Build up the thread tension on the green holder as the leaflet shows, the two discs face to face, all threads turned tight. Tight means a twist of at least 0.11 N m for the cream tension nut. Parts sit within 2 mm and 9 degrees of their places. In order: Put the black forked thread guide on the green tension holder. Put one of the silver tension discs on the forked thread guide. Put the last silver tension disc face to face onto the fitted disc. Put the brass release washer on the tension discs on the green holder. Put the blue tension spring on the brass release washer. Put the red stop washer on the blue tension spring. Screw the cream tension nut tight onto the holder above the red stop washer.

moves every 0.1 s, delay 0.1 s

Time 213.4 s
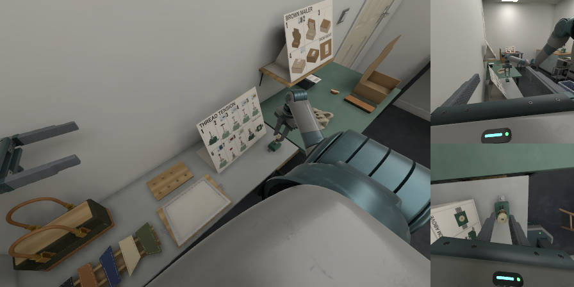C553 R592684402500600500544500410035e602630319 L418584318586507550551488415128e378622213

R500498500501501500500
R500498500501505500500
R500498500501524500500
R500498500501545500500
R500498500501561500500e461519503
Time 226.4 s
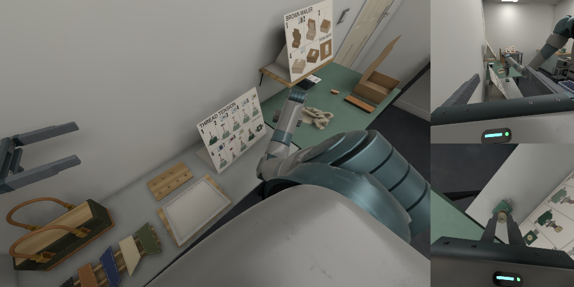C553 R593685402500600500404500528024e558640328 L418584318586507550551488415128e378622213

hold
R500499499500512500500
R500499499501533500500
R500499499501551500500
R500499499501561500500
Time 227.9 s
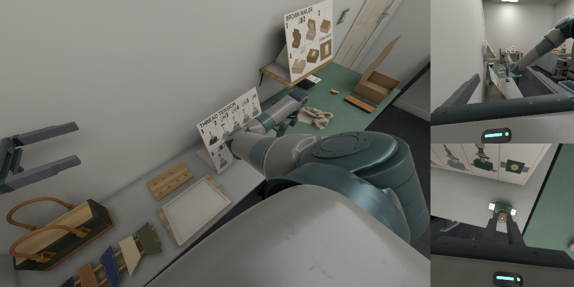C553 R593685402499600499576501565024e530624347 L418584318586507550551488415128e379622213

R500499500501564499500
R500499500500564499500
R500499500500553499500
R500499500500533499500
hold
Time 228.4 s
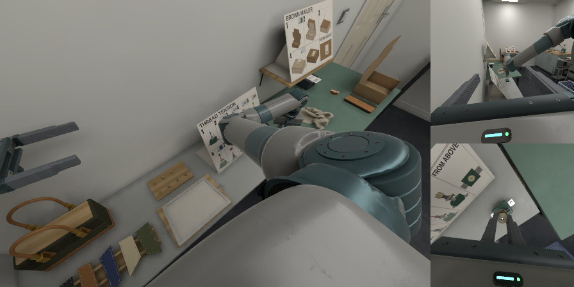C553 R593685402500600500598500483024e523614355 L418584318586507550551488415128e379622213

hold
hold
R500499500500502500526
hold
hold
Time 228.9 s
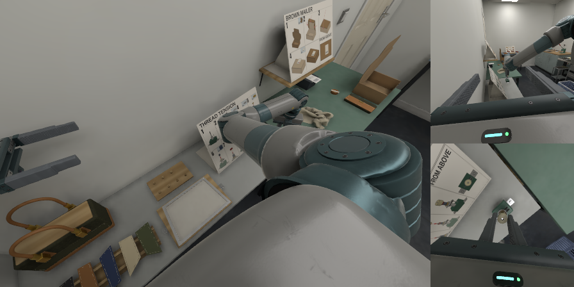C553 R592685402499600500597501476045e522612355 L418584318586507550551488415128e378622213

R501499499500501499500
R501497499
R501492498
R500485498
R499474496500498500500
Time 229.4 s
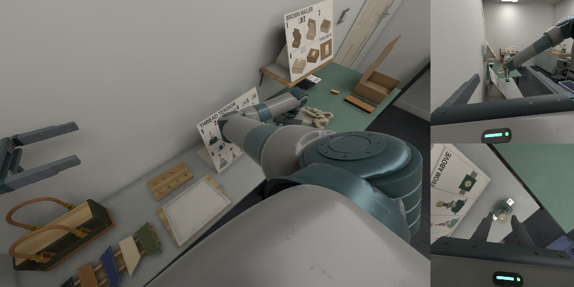C553 R593684402500600500597500475050e522612355 L419584318586507550551488415128e378622213

R497465492500496500500e492493502
R494463483500490500500
R490468474500485500500
R488474470500482500500e479499493
R488479470499483501500e477492497
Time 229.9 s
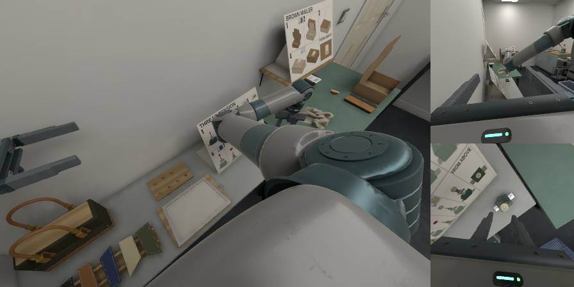C553 R590670396501600501599499488050e517610355 L419584318586507550551488415128e379622213

R490484475499485501500e479485502
R492488479499488500500e482483504
R494491484499491500500e486488502
R496493488499494500500e491494500
hold
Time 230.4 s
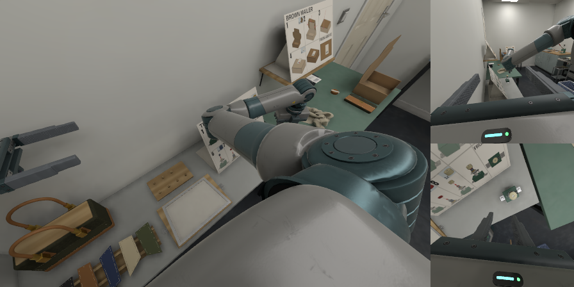C553 R586664386500600500600500508050e509605355 L419584318586507550551488415128e379622213

hold
R501499499500499500500
hold
hold
hold
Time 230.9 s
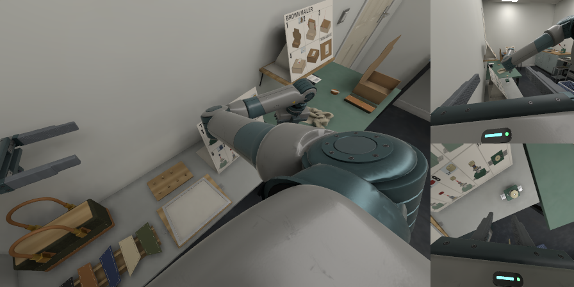C553 R586663385500600500599500510050e508605354 L419584318586507550551488415128e378622213

hold
hold
hold
hold
hold
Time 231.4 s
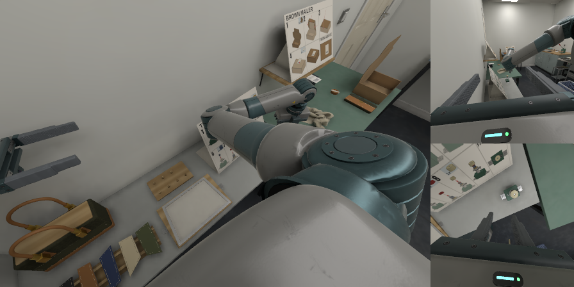C553 R586663385500600500600500510050e508605355 L419584318586507550551488415128e379622213

hold
hold
hold
hold
hold
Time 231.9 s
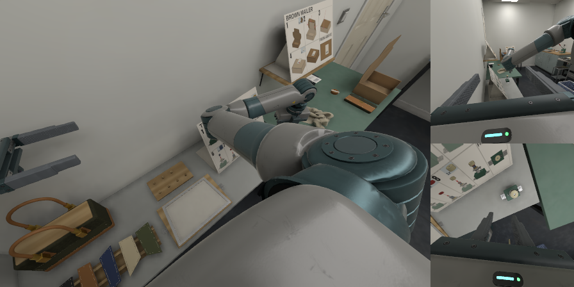C553 R586663385500600500600500510050e508605355 L419584318586507550551488415128e379622213

done
